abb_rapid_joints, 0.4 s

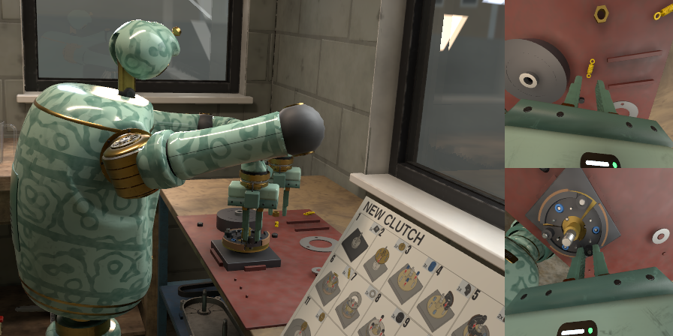R joints 122 30 -111 128 -106 84 3, 374 -100 78, 0 0 -100, 91 -41 0, 15. L joints 91 30 -80 96 121 -118 -7, 522 129 55, 0 0 -100, 93 -37 0, 26. Torso joints 256. Base. Camera -57 -1375 571, 31 92 -24, 95 -30 5
T_ROB_R: MoveAbsJ [122.5,30.2,-111.4,128.0,-105.8,84.0,2.7], vmax, fine, tool0;
T_ROB_R: g_MoveTo 15.4;
T_ROB_L: MoveAbsJ [90.9,30.4,-79.5,95.8,121.3,-118.2,-7.4], vmax, fine, tool0;
T_ROB_L: g_MoveTo 26.4;
Set_torso [256.1];
Set_base [0.0,0.0,0.0];

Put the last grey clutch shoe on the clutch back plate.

T_ROB_R: MoveAbsJ [121.4,30.0,-112.2,128.0,-107.1,83.2,3.5], vmax, fine, tool0;
T_ROB_R: g_MoveTo 7.4;
Set_base [0.2,0.2,0.0];
